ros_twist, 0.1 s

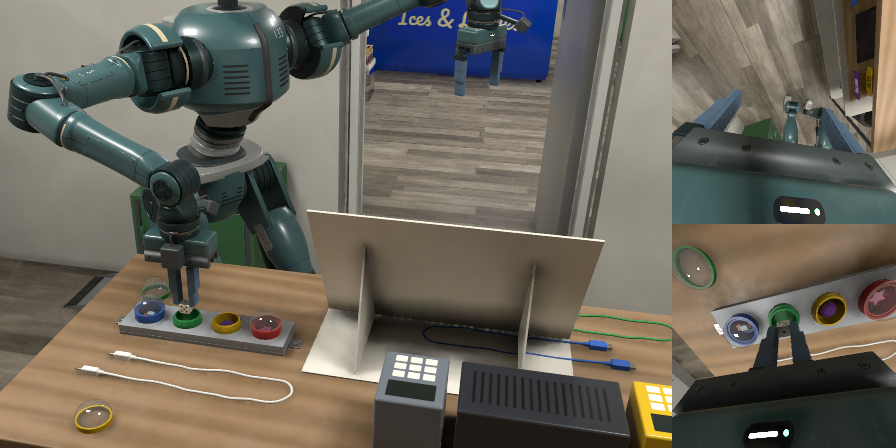R 453 -422 847, 0 0 -100, 83 56 0, 18. L 500 290 1095, 0 0 -100, 0 -100 0, 110. Base. Camera 1387 -963 1492, -65 62 -43, 69 73 1

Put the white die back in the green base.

right_twist: {linear: {x: -0.005, y: 0.002, z: -0.050}, angular: {x: 0.00, y: 0.00, z: 0.00}}
right_gripper: {position: 0.016}
left_twist: {linear: {x: 0.000, y: 0.000, z: 0.000}, angular: {x: 0.00, y: 0.00, z: 0.00}}
left_gripper: {position: 0.110}
cmd_vel: {linear: {x: 0.000, y: 0.000}, angular: {z: 0.00}}
